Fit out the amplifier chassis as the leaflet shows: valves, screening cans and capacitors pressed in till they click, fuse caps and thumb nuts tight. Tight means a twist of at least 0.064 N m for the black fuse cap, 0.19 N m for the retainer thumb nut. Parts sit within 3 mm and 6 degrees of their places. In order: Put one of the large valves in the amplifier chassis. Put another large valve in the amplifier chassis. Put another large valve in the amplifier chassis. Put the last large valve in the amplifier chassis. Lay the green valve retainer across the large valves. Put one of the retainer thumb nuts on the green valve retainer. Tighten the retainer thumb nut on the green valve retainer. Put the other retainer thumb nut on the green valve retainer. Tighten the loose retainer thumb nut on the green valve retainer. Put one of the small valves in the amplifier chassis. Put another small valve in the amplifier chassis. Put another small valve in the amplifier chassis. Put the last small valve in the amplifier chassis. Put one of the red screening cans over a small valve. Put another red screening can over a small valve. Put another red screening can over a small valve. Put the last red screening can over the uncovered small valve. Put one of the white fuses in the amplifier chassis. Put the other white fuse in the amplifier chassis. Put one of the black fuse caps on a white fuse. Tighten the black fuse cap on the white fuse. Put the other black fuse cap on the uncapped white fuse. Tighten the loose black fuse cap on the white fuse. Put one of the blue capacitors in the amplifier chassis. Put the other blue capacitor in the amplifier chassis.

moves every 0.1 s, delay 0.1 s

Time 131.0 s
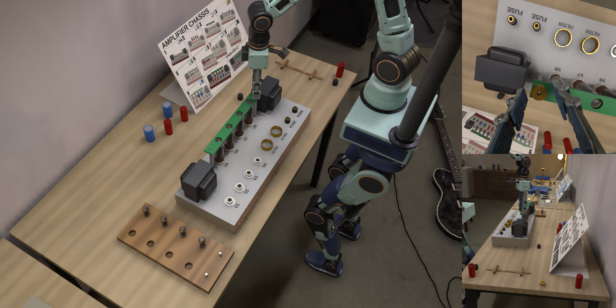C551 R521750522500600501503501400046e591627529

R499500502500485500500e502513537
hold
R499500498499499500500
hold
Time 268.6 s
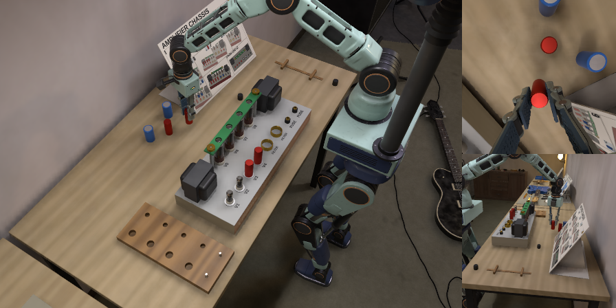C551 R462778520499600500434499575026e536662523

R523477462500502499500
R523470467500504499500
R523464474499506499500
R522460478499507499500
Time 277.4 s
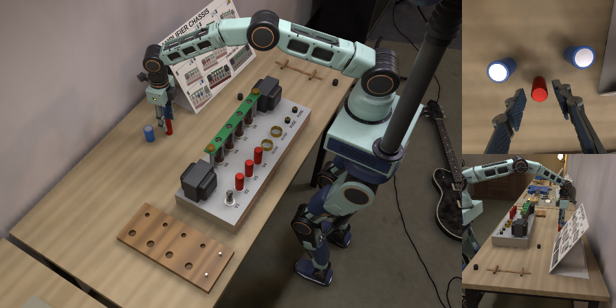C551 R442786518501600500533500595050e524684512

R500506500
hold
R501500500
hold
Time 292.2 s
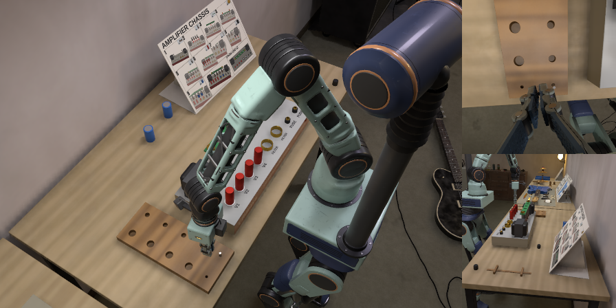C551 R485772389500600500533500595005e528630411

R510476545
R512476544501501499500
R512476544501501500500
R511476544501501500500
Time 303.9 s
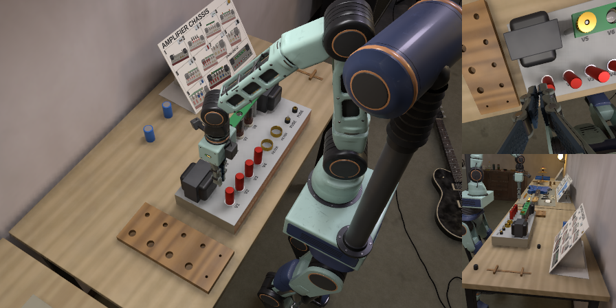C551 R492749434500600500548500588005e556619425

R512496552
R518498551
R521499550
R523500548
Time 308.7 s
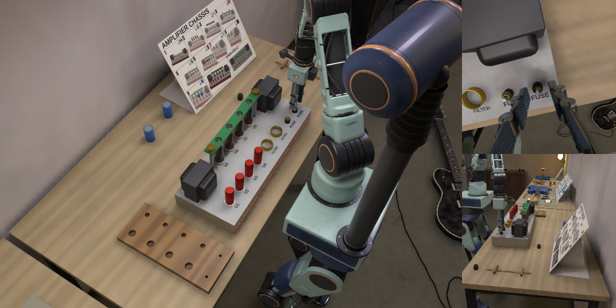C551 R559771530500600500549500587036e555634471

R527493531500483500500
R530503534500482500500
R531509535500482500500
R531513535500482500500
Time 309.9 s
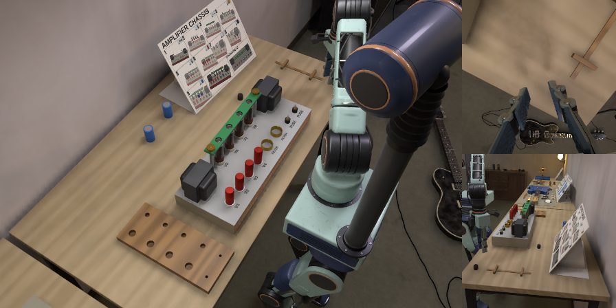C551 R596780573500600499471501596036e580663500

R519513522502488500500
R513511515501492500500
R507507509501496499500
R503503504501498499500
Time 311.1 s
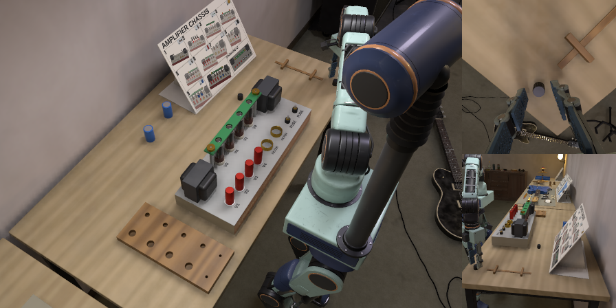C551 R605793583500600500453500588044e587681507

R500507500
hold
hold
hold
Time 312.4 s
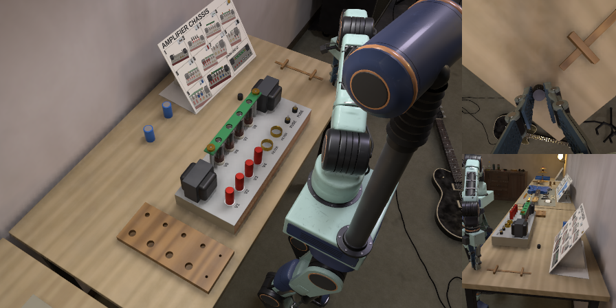C551 R605795583500600500453500588020e587682507

R479476477500488500500
R473478469500484500500
R471480466499483500500
R471482465499482500500
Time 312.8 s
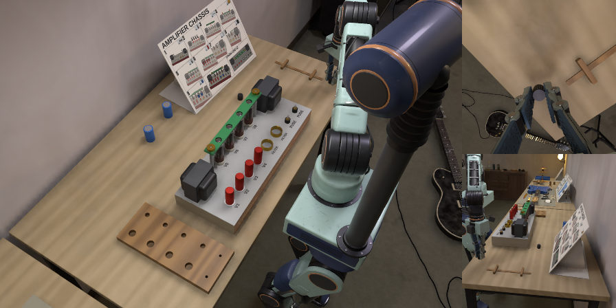C551 R597785574500600501439499579020e584665501

R470483465499482500500
R470482465498482501500
R470482466498482501500
R470483466499482500500
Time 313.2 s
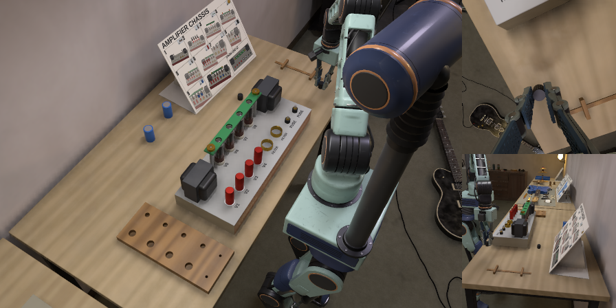C551 R585778560500600501421499562020e580649490

R471483465499482500500e487476475
R470483465499482500500e488477474
R470484466499483500500
R473488469499484500500
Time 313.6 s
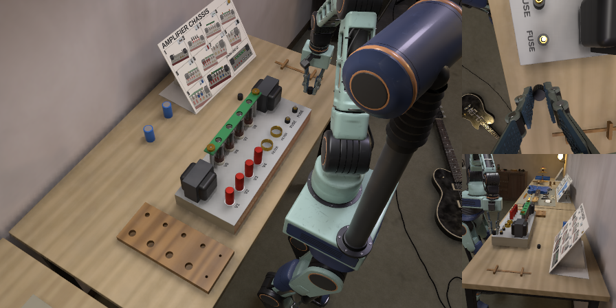C551 R572770545500600501407500537020e575638478

R476495472499485500500
R481501478499488501500
R487505486499492501500
R492505492499496500500
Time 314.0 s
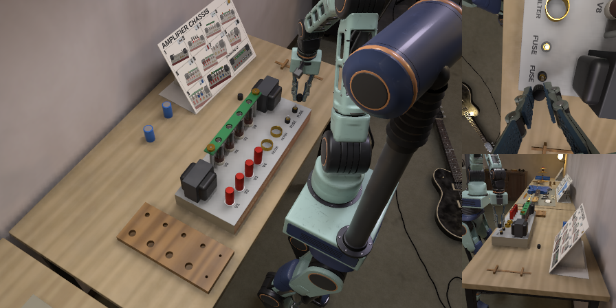C551 R560766531500600501401500513020e572632470

hold
hold
hold
hold
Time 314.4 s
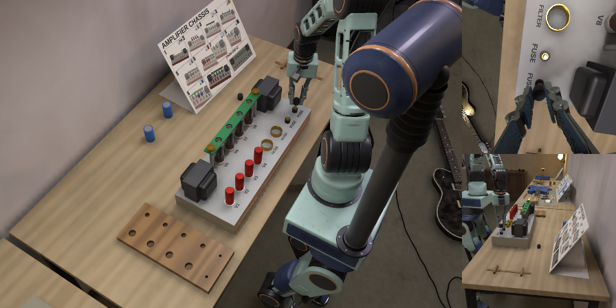C551 R558768529500600500400500509020e571632470

R500501501
R500503502
R500504502
R500504501
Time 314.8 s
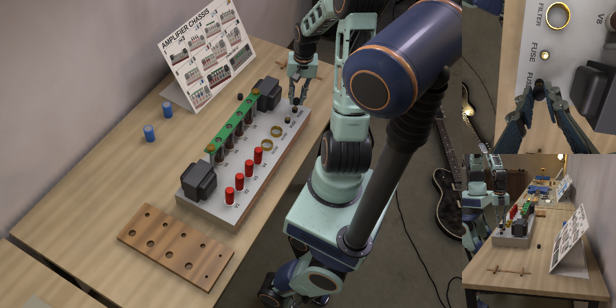C551 R558768529500600500400500509020e571632471

R500505500
R500505500
R500506500
R500507500
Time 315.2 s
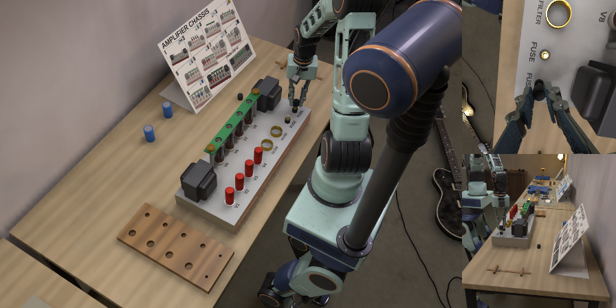C551 R558770529500600500400500509020e571633473

R500508500
R500507500
R500504500
hold
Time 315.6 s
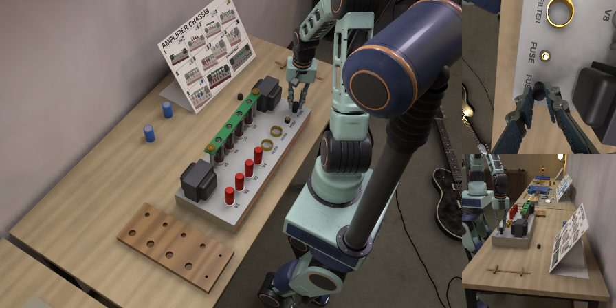C551 R558773529500600500400500509021e571635475

hold
R501502500
R501504500
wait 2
R500504500500522500500
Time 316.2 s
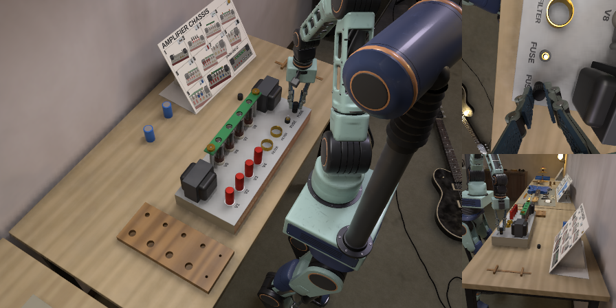C551 R558773529500600500400500509020e571635475

R500504500500544500500
R500504500500552500500
R500504500500553500500
R500503500500554500500
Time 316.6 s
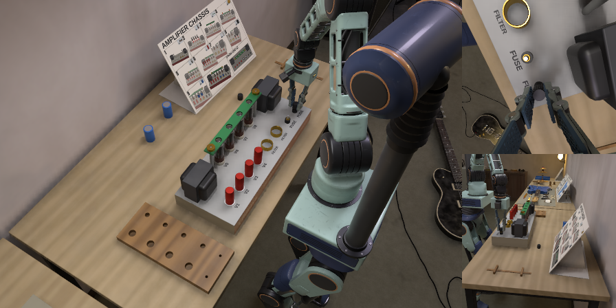C551 R558773529500600500424500565020e567634474

R500503500500554500500
R500503500500553500500
R499503500499553500500
R499503500499554500500
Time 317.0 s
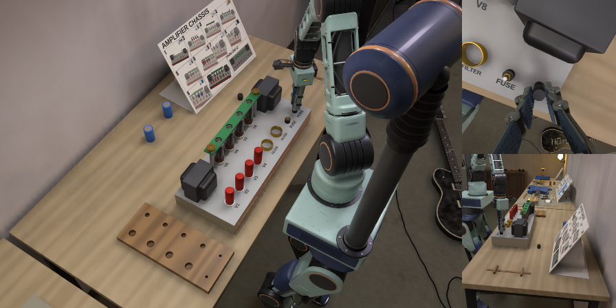C551 R558774529500600500494500600020e560635473

R499503500500553500500
R499503500500553501500
R499503500499553501500
R498502500499554500500e479506499
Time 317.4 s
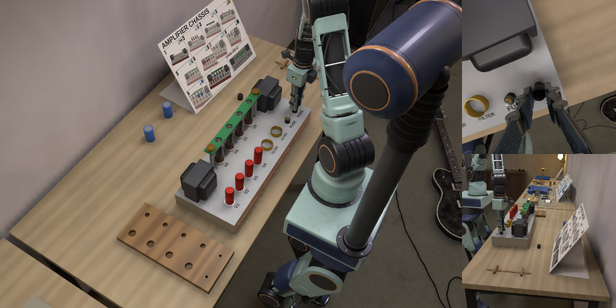C551 R558774529500600501568500573020e554635472

R498502500499553500500
R498502500499553501500
R498502500499553501500
R498502500499553501500e479508499
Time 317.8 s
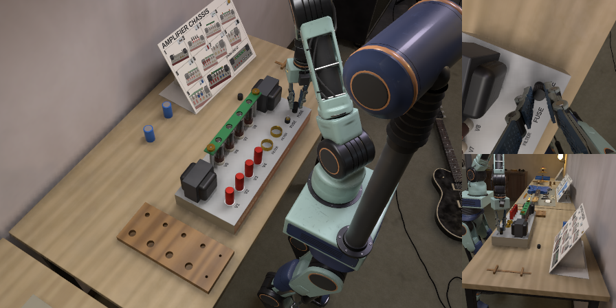C551 R559774529500600500600500502020e546637471

R498502500499553501500
R497502500499553501500
R497502500500553501500
R497502500500554501500
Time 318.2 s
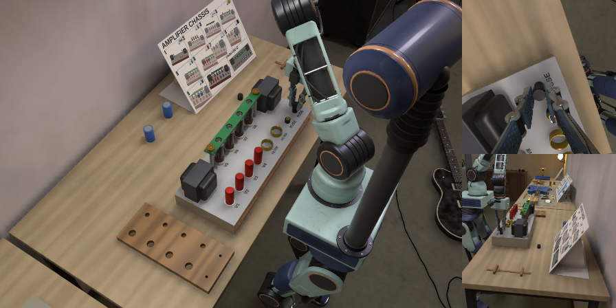C551 R559774529500600500571500429020e537641471

R497502500499553501500
R497502500499552501500
R497501500499553501500e478514499
R497501501499553501500
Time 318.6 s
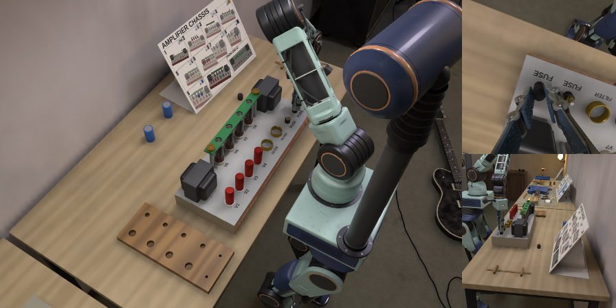C551 R559774529500600500499500400020e529645470

R497501501499554501500
R497501501499553501500
R497501501499553501500
R497501501499553501500e481518499
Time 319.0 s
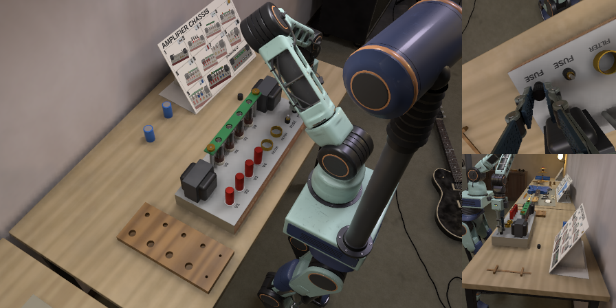C551 R559774529500600500427500431020e520651469

R497501501499553501500
R497501501499553501500
R497501501499554501500
R497500501499553501500
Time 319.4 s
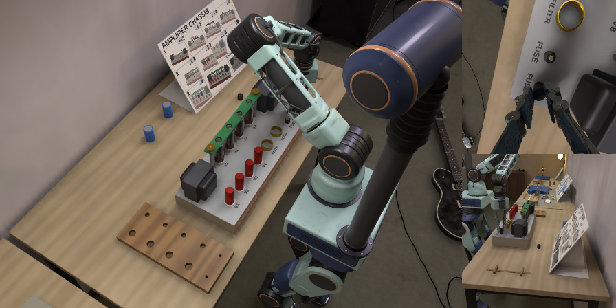C551 R559774529501600500400501505020e513658468

R497500501499549502500e488516500
R497500501500531502500
R497500501500511501500
hold
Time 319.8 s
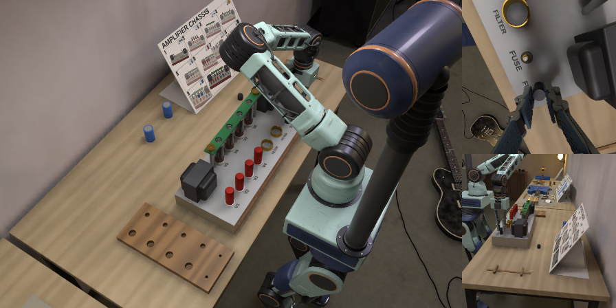C551 R559774529501600500418500558020e508664468

hold
R497500501500500501521
hold
hold
hold
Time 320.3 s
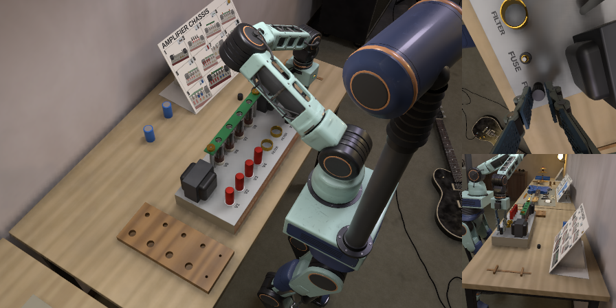C551 R559774529500600500419501559029e508664468

hold
hold
R500500500500496500500
R500500500501478500500
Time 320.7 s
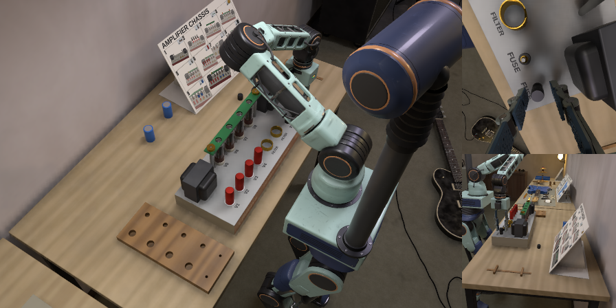C551 R558774529500600500419500559042e508664468

R500500500501458500500
R501500500501449500500
R500500500501447500500
R500500500501446500500e512486501
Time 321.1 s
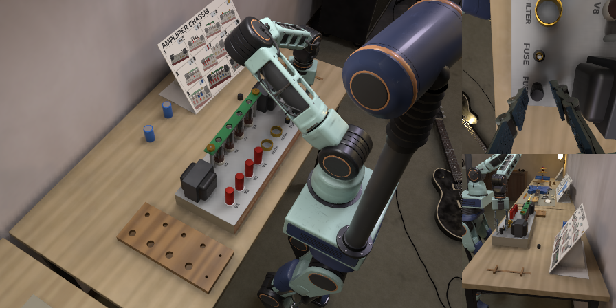C551 R558774529500600500400500510042e512659468

R500500500501447499500
R500500500501447499500
R500500500501447500500
R500499500501447500500
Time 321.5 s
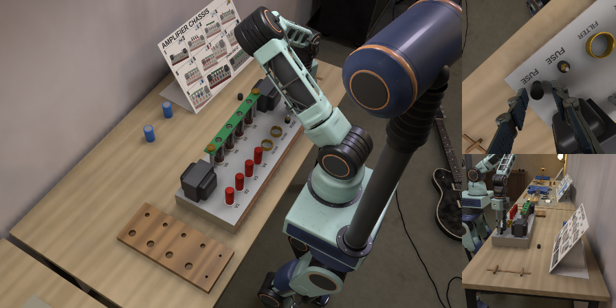C551 R558774529500600500425500434042e518652469

R500499500501447500500
R500500500501448500500
R501500500501447500500
R501500500501447500500
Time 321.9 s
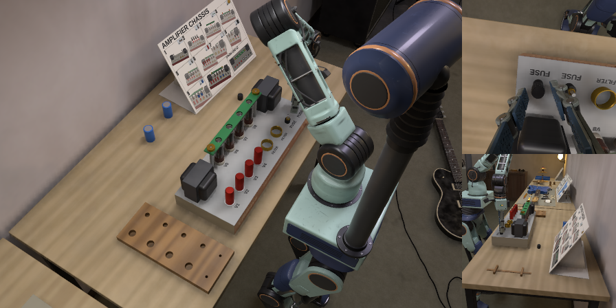C551 R558774529500600500496500400042e527646470

R500500500500447500500e516491502
R500500499500448499500
R499500500501447500500
R500499500501447500500
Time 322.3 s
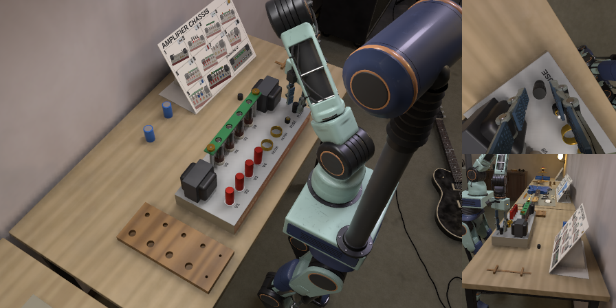C551 R558774529500600500570500429042e535641470

R501499500501447500500
R500500499500448500500
R501500500500448500500
R500500500501447500500
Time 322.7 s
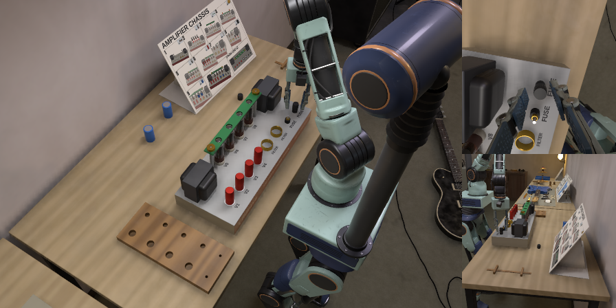C551 R558774529500600500600500502042e544638471

R500500500501447500500
R500500500500448499500
R500500501500447500500
R501500500500447500500
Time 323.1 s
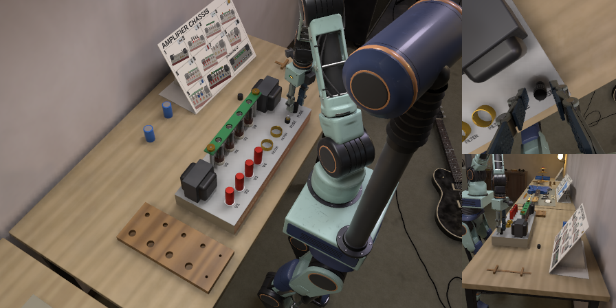C551 R558774529500600500567500574042e552636472

R501500500501447500500
R500500500500448500500
R500500500500447500500
R500500500500447500500e513499501
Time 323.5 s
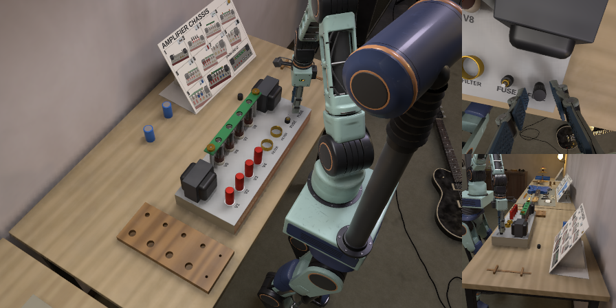C551 R558774529500600500493500600042e560635473

R501500499500447500500
R500500500500448500500
R501500500500451500500
R500500500500470500500
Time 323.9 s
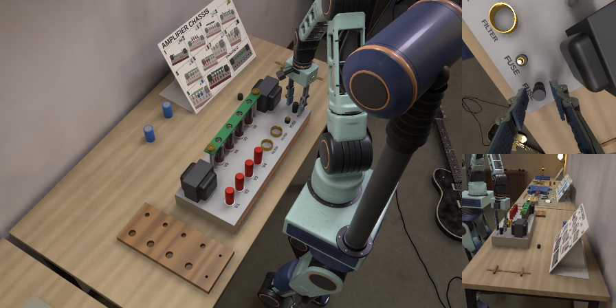C551 R558774529500600500429500571042e566635474

R500500500500490500500
hold
hold
R500500500500500501468
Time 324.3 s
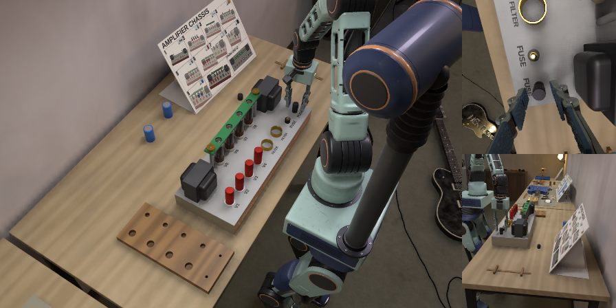C551 R558774529500600500408500540042e568635475

hold
hold
hold
hold
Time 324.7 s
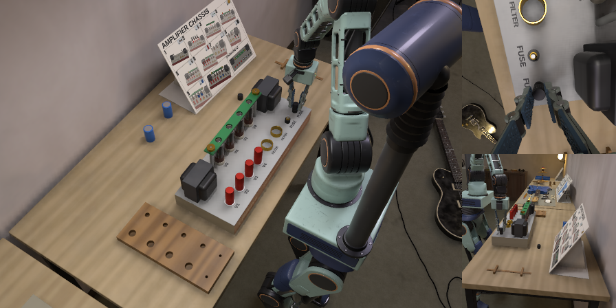C551 R558774529499600500408499540021e569635475

hold
R500500500500504500500
R500500500500523500500
R500500500500543500500
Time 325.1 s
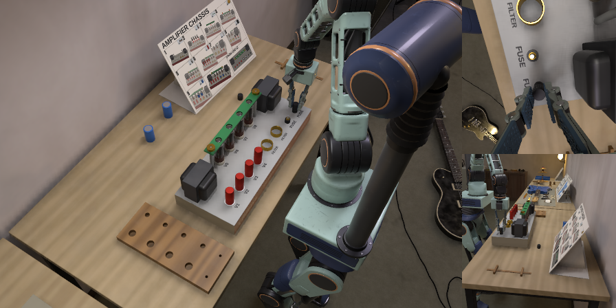C551 R558774529499600500412499547021e569635475

R499500500500551500500
R499500500500552500500
R499500500500552500500
R499500500499553500500e480502498
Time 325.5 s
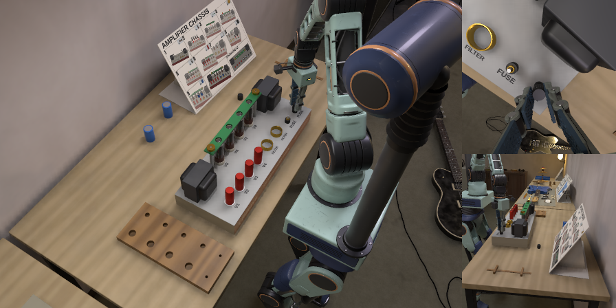C551 R558774529499600500470499595021e563635474

R499500500499552500500
R499500499500552500500
R499500499499553500500
R499500500499552500500
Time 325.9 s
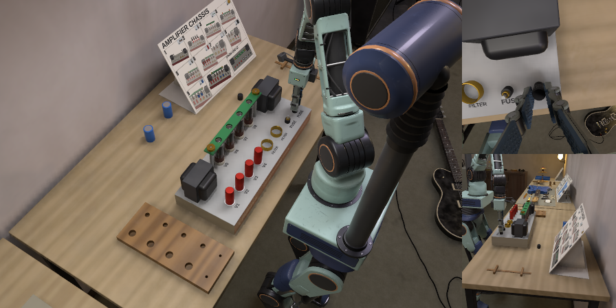C551 R558774529500600501548499588021e555635472

R499500499499553500500
R499500499499553501500
R499500499499553501500e480506499
R499500500499552501500
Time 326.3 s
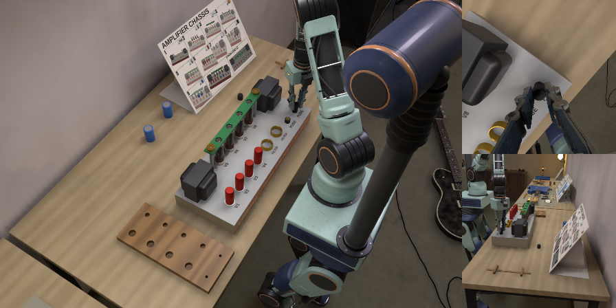C551 R559774529500600501597500526021e548637472

R499500500499553501500
R499500500499553501500
R499500500499553501500
R499500500499552501500
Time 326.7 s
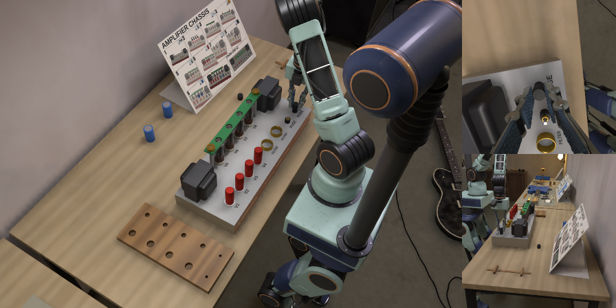C551 R559774529500600500585500448021e539640471

R499500500499553501500
R499500500500553501500e479511497
R499500500500552500500
R499500500499553500500
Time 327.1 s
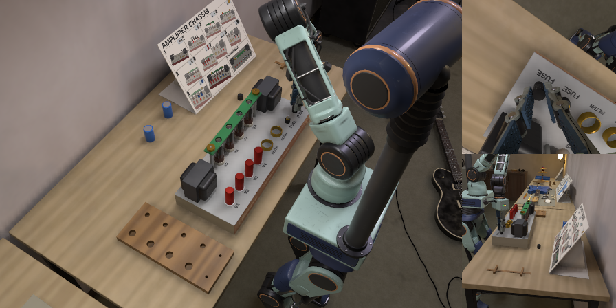C551 R559774529500600500521500402021e531644470

R499500500499553501500
R499500500499553500500
R499500500499552500500
R499500500499552501500e481516499
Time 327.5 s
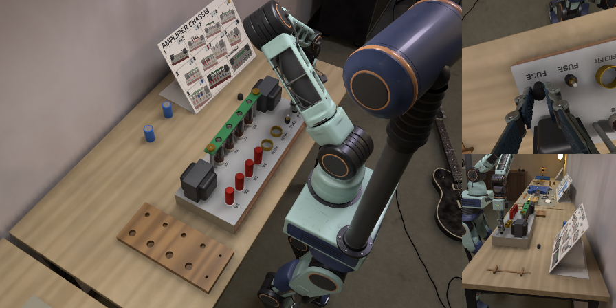C551 R559774529500600500444500417021e522650469

R499500500499553501500
R499500500498553500500
R499500500498553501500
R499500500499553501500
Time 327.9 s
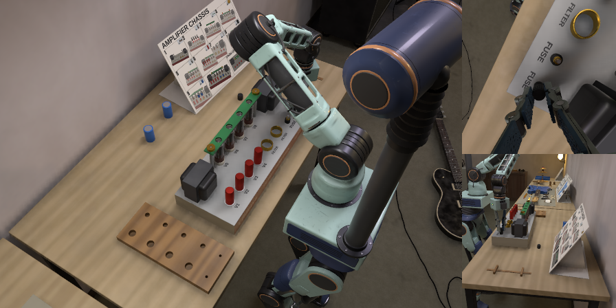C551 R559774529500600500403501474021e514657469

R499500500499553501500e487517500
R499500500499550501500
R499500500499531501500
hold
